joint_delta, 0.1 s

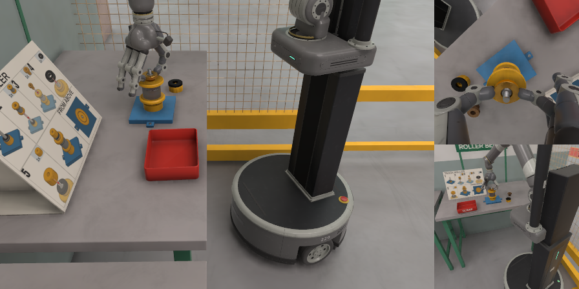R joints 1 34 5 91 -22 66 -43, 653 31 987, 0 0 -100, 86 50 0, 40, tips 0 -33 158, 30 100 174, 0 31 160, -30 94 176. Torso joints 764. Camera 850 1088 1490, -31 -75 -59, -93 37 1

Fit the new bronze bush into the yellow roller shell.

R500504500503503490503485t500516493i500500500m500476489r500500500
